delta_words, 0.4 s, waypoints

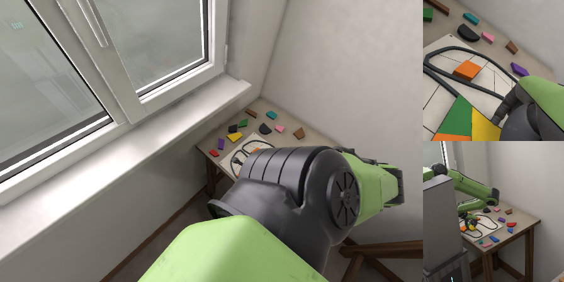R 206 700 302, 0 100 0, 77 0 63, 20, tips 15 22 124, 15 70 125, 7 43 69, -10 40 61. Base. Head -49 56. Camera 732, 0 82 57, 100 0 0

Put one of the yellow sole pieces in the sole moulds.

R right 0 tipaway 0 open 4t500497500i500504500m500500500r500500500 B500500500
